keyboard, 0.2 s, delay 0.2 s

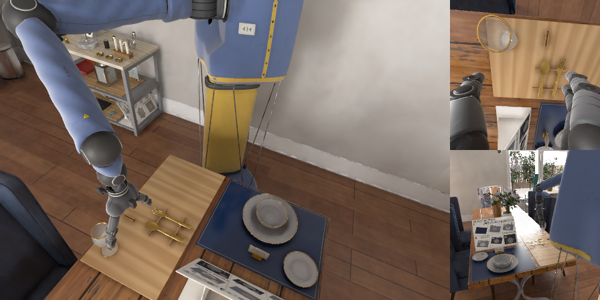R -254 809 434, 0 100 0, 39 0 92, 152, tips 0 -92 176, 15 91 178, -15 91 178. Camera 1758, 7 70 71, 100 -10 0

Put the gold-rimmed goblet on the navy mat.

> a33 r4 s9
